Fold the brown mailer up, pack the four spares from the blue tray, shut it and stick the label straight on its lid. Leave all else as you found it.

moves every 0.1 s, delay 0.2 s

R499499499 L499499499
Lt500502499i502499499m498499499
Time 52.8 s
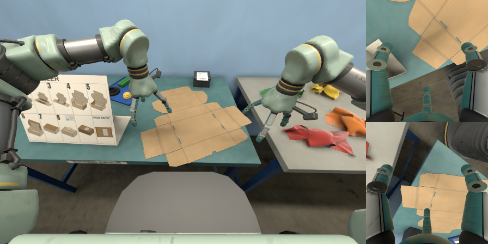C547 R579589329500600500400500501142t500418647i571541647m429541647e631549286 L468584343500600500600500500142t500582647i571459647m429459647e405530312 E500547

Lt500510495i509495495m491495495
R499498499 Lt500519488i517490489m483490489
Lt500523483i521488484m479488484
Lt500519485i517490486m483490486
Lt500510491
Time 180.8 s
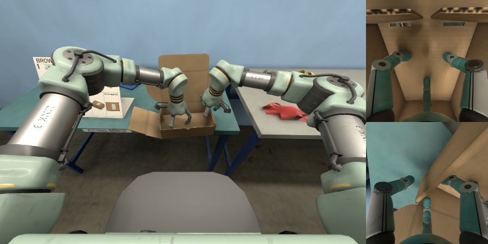C547 R536605370498596529400501492060t500462647i532519647m467519647e596546316 L496619358500600499443501582074t500545647i539477647m462478646e439536324 E500547

R510477492480500499500 Lm494499501
R511485495483500499500 Lm493499501
R508493497488500500500 Li497499500
R505496499
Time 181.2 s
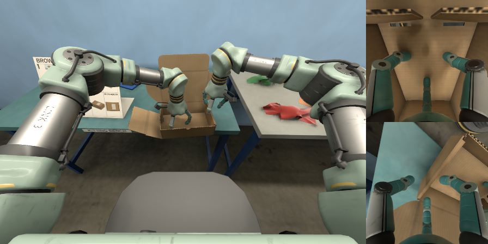C547 R539597366500600508400501492060t500462647i532519647m467519647e593539317 L496619358500600499443501582074t500545646i539477647m462478646e439536324 E500547

hold
hold
Li497499501
hold
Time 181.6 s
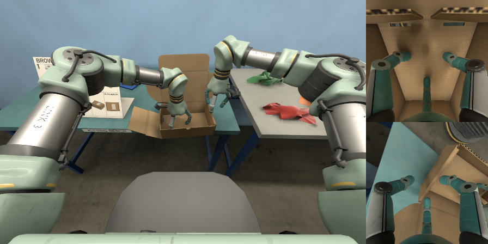C547 R540596365500600500400500492060t500462647i532519647m467519647e592538318 L496619358500600499443501582074t500545646i539477646m462478646e439536324 E500547

R500501500
R500506500 Lm492499501
R501511500
R501514500
R501514500
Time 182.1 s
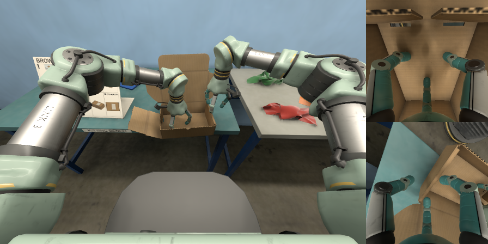C547 R541598366500600500400500492060t500462647i532519647m467519647e592539318 L496619358500600499443501582074t500545646i539477646m461478646e439536324 E500547

R500513500
R500513499500500499500 Lm492499502
R501515500
R501516500
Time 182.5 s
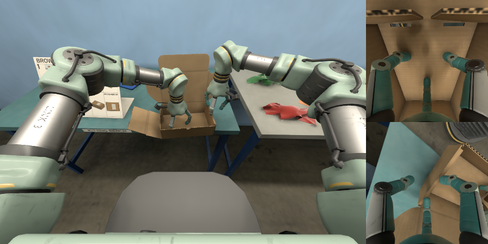C547 R541600366499600500400499492059t500462647i533518646m467518646e592541318 L496619358500600499443501582074t500545646i539478646m461478646e439536325 E500547

Rm501502501
hold
Ri500502502
Rm500503502 Li499499501m493498501
Ri499503503
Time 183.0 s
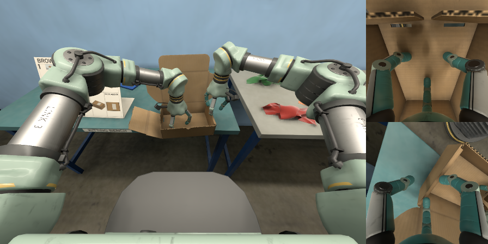C547 R540600367499600500400499492059t500462647i533517645m467517645e592542319 L496619359501600499443501582074t500545646i538478646m460478647e439536325 E500547

hold
Rm500504503 L500503499t500495500i495502501m502501501
R502512499i499504503 L500484499i496503500m504502500
R502511499 L500463498
R502511499m499504503 L498442498501498500500t500497500m505502500
L491432496501495500500t500491498i489506497m511506497
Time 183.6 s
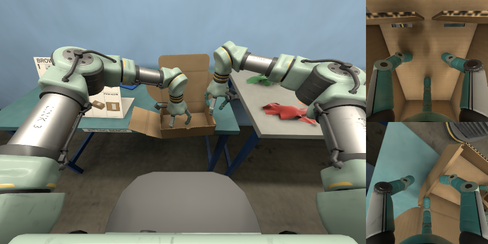C547 R540600366499600500400499492059t500462647i534518646m469518646e592541318 L496616358500600499443501582066t500541647i535480647m463479647e439534324 E500547

Ri497503502m498504502 L477437493500489500500t500499500i499500500m501500500
Ri497503502m497504502 L462447493500482500500m500499500
Rm497504501 L448460493499475500500m497498501
L439470492499471500500
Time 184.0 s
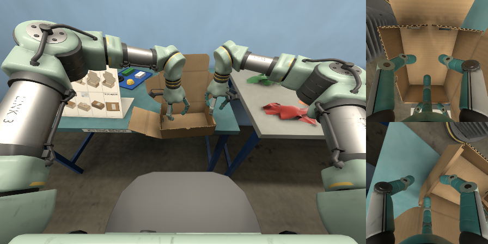C547 R540600366499600500400499491060t500462647i533519647m468519647e592541318 L490597356500600500435500576058t500538646i531482646m467481646e432521319 E500547

L434477492499469500500
R501512499 L432481493500468500500e449487474
L431485495500467501500
Ri497502501m497503501 L431489496500467501500
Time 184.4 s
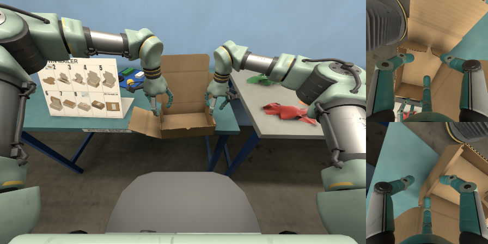C547 R541600366499600500400499492060t500462647i533519647m468519647e592541318 L471588354501600500415500552061t500539647i533481646m467481646e416515312 E500547

L430492498499467501500
L430495499499468500500
L429496500499467500500
L436497500500470500500
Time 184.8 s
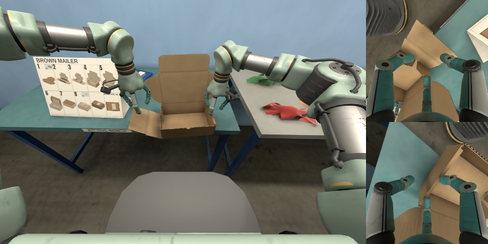C547 R541600366499600500400499492060t500462647i532519647m467519647e592541318 L449585354500600500402500519061t500539647i533481646m467481646e401514303 E500547

Ri498502501 L455498500500479501500
hold
L492499500
Ri498503500
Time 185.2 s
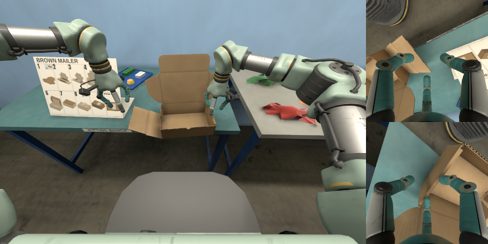C547 R541600366499600500400499492059t500462647i532518647m467518647e593541318 L433585354500600500400500493061t500539647i533481646m467481646e393515297 E500547

hold
hold
L495516498
L491533497500499500500
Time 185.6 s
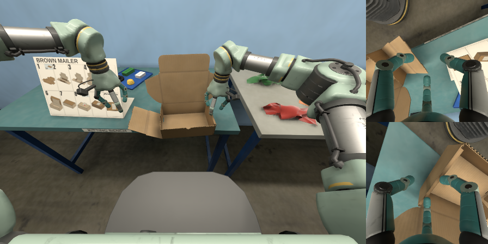C547 R541600366499600500400499491060t500462647i533519646m468519646e593541318 L432585354500600500400500492061t500539647i533481646m467481646e392515297 E500547

Rm497504502 L489545497
Ri497502502 L491546497
L497541498
L505535499
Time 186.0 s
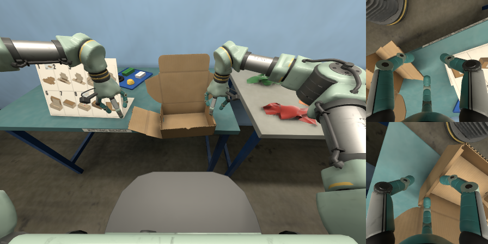C547 R541600366499600500400499491060t500462647i533519646m468519646e593541318 L429596353500600500400500491061t500539647i533481646m467481646e389522297 E500547

Rm496504502 L528524502e515508517
L550511504
L562487505
L563467505
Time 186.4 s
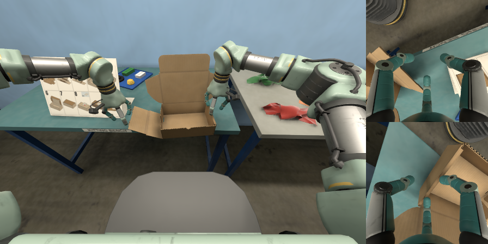C547 R541600366500600500400500492059t500462647i532519647m467519646e593541318 L435605353500600500400500491061t500539647i533481646m467481646e392525302 E500547

L559459505
L555463505
L553474504
Ri498502501 L552484504i501500500
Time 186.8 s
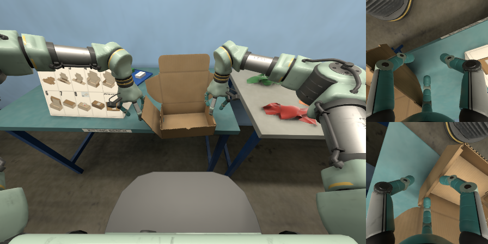C547 R541600366499600500400499492060t500462647i532519647m467519647e592541318 L453595355500600500400500491061t500539647i533481646m467481646e404519308 E500547

L549493504
L546500504
L541508503
Ri499502501 L536515503m499499500
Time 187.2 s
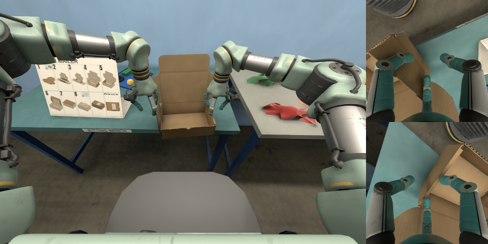C547 R541600366499600500400499491060t500462647i532519647m467519647e592541318 L468591356500600500400500491062t500539647i534481646m467481646e416517313 E500547

L529521502
L522525502i500497501
Rm497503502 L515528501i500496501m499495501
L508528501i500495501
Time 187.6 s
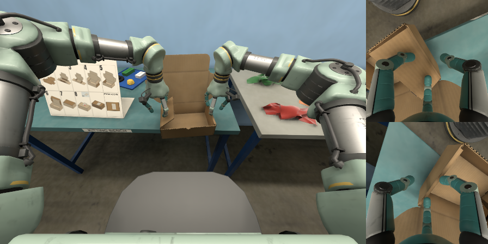C547 R541600366499600500400499492060t500462647i532519646m467519647e593541318 L478597357500600500400500491060t500539647i534484646m466484646e423521317 E500547

L503527500m499496501
L500526500i501496501m499497501
L497526499
L495524499
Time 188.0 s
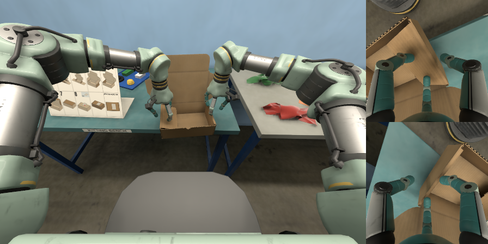C547 R541600366499600500400499491060t500462647i532520646m467519647e592541318 L480604357500600500400500491062t500539647i533479646m466479647e425525319 E500547

Ri499501502 L494517499i501500500m499501500
Li501501500
Rm496502501 Li501502500m500502500
Li501503500m500503500
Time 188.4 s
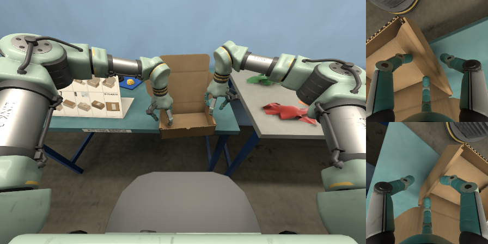C547 R540600366499600500400499491060t500462647i532519647m468519647e592541318 L480610357500600500400500491065t500539647i534477647m466477647e424529320 E500547

Ri499500501 Li501503500m500503500
Li501504500m500504500
hold
Ri500501501 Li500504499
